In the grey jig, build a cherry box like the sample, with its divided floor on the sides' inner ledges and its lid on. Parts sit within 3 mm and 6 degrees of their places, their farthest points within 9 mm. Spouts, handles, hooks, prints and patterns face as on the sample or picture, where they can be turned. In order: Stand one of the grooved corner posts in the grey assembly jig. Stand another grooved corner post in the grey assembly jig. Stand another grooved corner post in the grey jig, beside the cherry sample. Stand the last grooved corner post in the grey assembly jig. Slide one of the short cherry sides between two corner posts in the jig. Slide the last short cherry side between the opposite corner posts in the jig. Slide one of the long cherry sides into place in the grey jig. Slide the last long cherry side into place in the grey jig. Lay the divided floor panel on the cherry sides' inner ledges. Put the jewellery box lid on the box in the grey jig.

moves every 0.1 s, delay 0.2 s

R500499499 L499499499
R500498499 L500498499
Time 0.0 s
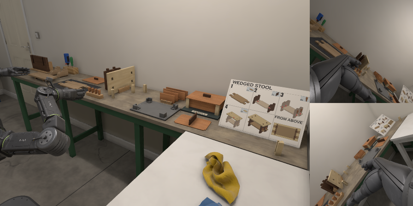C523 R384592525491517598599515506081t513490603i518589604m503590605r489590602l476588586e398610420 L280580581598509481481499402081t513510603i518411604m503411605r489410602l476412586e181629552

R500495499e500496500 L500495499e500495500
R499490499e500491500 L500490499e500491500
R499484499e500484500 L499484499e501486501
R499479499e500479500 L499479499e500479500
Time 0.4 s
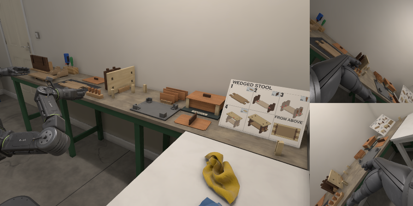C523 R384591525491517598599515506081t513490603i518589604m503590605r489590602l476588586e398609420 L280579581598509481481499402081t513510603i518411604m503411605r489410602l476412586e181628552

R500473499e500475501 L499473499e497470497
R500469499e500473502 L500469499e495462494
R500469499e500473502 L500469499e495463495
R499472499e500474501 L499472499e497469497
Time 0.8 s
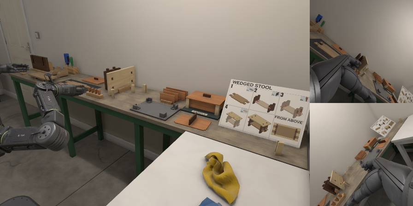C523 R384584525491517598599515506081t513490603i518589604m503590605r489590602l476588586e398602420 L280571581598509481481499402081t513510603i518411604m503411605r489410602l476412586e181620551

R499475499e500476500 L499475499e499474499
R499476499e500477500 L499476499e499475498
R500477499e501478500 L500477499e500477500
R500475499e501475500 L500475499e501476501
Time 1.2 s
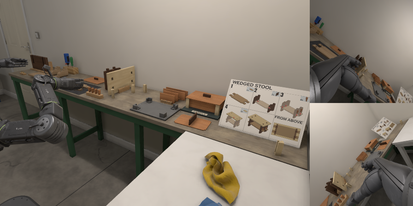C523 R384576525491518598599515506081t513490603i518589604m503590605r489590602l476588586e398595420 L280563581598509481481499402081t513510603i518411604m503411605r489410602l476412586e180611550

R500471499e501472500 L500471499e500471500
R500469499e500470500 L500469499e499468499
R499471499e500471500 L499471498e500471500
R499472498e500472500 L499472498e500474500
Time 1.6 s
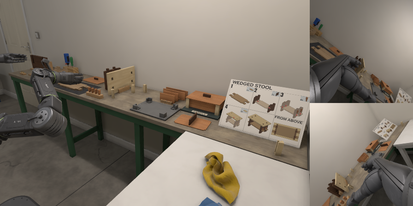C523 R384568525491517598599515506081t513490603i518589604m503590605r489590602l476588586e398586421 L280555581598509481481499402081t513510603i518411604m503411605r489410602l476412586e180602550

R499472499e500471500 L499471499e501473501
R500471499e500471500 L500471499e501472501
R500470499e500471500 L500470499e499468499
R500470499e500472500 L500471499e499469499
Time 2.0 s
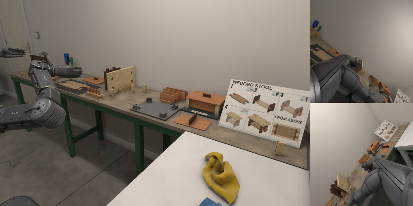C523 R384559525491517598599515506081t513490603i518589604m503590605r489590602l476588586e398578420 L280546581598509481481499402081t513510603i518411604m503411605r489410602l476412586e180594550

R500473499e500474500 L499473499e500473500
R499475499e500475500 L499475499e501478501
R499476499e500476500 L499476499e500477500
R499477499e500477500 L499477499e501478501
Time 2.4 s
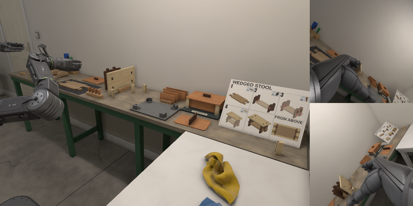C523 R384550525491517598599515506081t513490603i518589604m503590605r489590602l476588586e398569420 L280537581598509481481499402081t513510603i518411604m503411605r489410602l476412586e180585550

R500478499e500478500 L499477498e501479501
R500477498e501478500 L499477498e500478500
R500474498e501475500 L500474498e500474500
R500471498e500471500 L500471499e500472500
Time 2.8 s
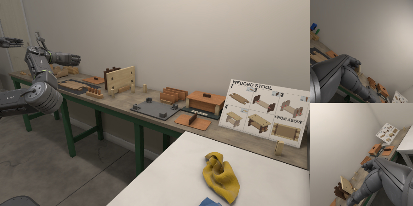C523 R384544525491517598599515506081t513490603i518589604m503590605r489590602l476588586e398562420 L280531581598509481481499402081t513510603i518411604m503411605r489410602l476412586e180579550

R499469499e500469500 L500469499e500468500
R499470499e500471500 L499471499e501472501
R499472499e500473501 L499473499e500473500
R500474499e500474501 L499473499e499473499
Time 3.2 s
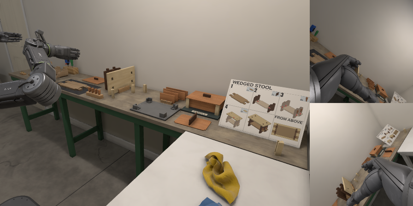C523 R384535525491517598599515506081t513490603i518589604m503590605r489590602l476588586e398554420 L281522581598509481481499402081t513510603i518411604m503411605r489410602l476412586e180570550

R500474499e500474500 L499473499e501475501
R500476499e500475500 L499475498e502479502
R499480499e500477499 L500480498e505488506
R499485499e500482499 L500486498e505492505
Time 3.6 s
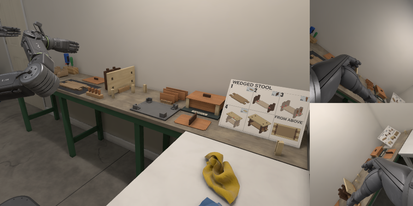C523 R384527525491517598599515506081t513490603i518589604m503590605r489590602l476588586e398546420 L280514581598509481481499402081t513510603i518411604m503411605r489410602l476412586e180562550

Re501489498 L500491499
hold
hold
R500498498
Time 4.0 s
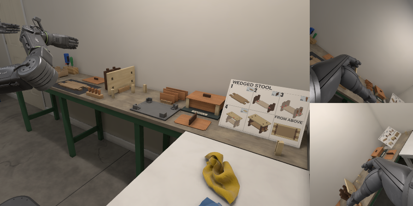C523 R384524525491518598599515506081t513490603i518589604m503590605r489590602l476588586e398541420 L281511581598509481481499402081t513510603i518411604m503411605r489410602l476412586e182560552

hold
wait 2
Ri501500500r500493501l500499501
Rm501500500r500468497l501483506
Ri502500500m502500500r501447476l505456499
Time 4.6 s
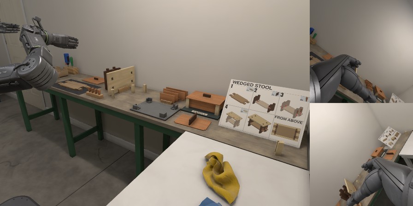C523 R384523525491517598599515506081t513490603i518589604m503590605r489586603l476587586e398541420 L281511581598509481481499402081t513510603i518411604m503411605r489410602l476412586e182561552

Rr502453458l506447476
Rr502474460l504463460
Rr500495476
Rr500500490l500500484
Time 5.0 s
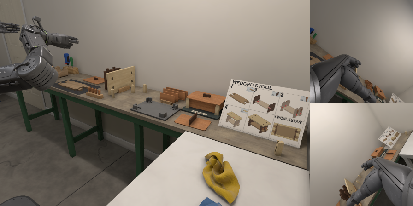C523 R384523525491517598599515506081t513490603i520589604m505590605r491534566l482533568e398541420 L281511581598509481481499402081t513510603i518411604m503411605r489410602l476412586e182560552

Rr500500495l500500495
R500500500r501500498l500500498
R500501504499499498500r501500499
R499503512496497494500l501500499
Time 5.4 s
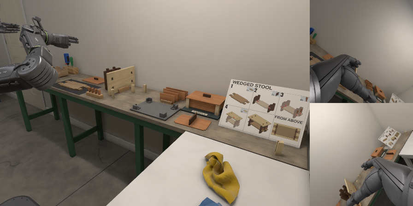C523 R384523525491517598599515506081t513489603i520589604m505590605r491534556l482533551e398541420 L281511581598509481481499402081t513510603i518411604m503411605r489410602l476412586e182560552

R499507523493494489500e505501521
R498513535489491483500e508505532
R498521547486487479500e509511543
R496530558484484475500e509517552
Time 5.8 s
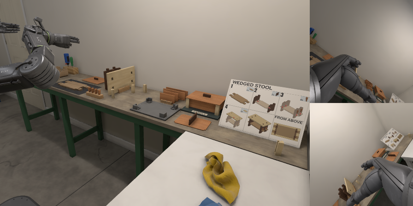C523 R384526532488527596599504512081t513489603i520589604m505590605r492534556l482533550e399541425 L281511581598509481481499402081t513510603i518411604m503411605r489410602l476412586e182560552

R494542565482482472500e508526558
R492554570482480470500e504538564 Le499500499
R491568572482480470500e498551566
R490582571482479470500e493567563
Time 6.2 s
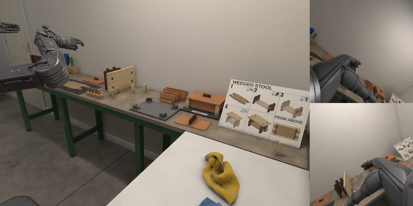C523 R383539552481549585593480532081t513489603i520589604m505590605r492534556l482533550e402547442 L281511581598509481481499402081t513510603i518411604m503411605r489410602l476412586e182560552

R489595566482480472500e484577560
R488607558483481474500e475587551 L499499498
R487615548483483476500e467591539
R486619536484485478500e460590529
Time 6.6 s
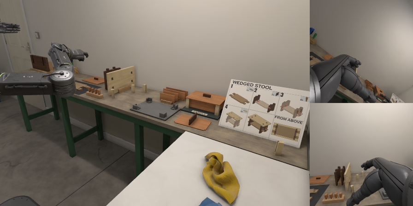C523 R380564570481568571577465553081t513489603i520589604m505590605r492534556l482533550e399568460 L281511582598509481481499402081t513510603i518411604m503411605r489410602l476412586e181560552

R485618523484487481500e455585518
R484613512484489484500e453576509
R484602504486491487500e455564503
R486586498488493489500e461551499
